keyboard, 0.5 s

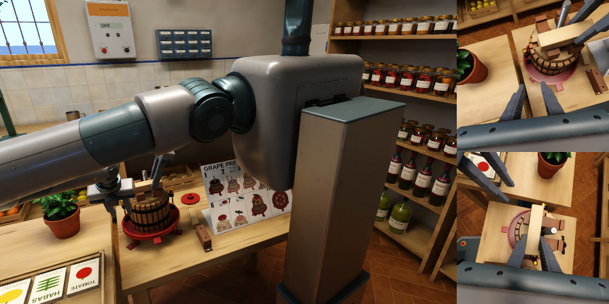R -296 508 866, -37 93 -5, -41 -12 90, 29. L -378 549 730, -12 89 43, 96 0 28, 40. Base. Camera 1528, 0 40 91, 100 1 0

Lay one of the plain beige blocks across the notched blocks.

R> a1 f6 w2 k6 l2 x10
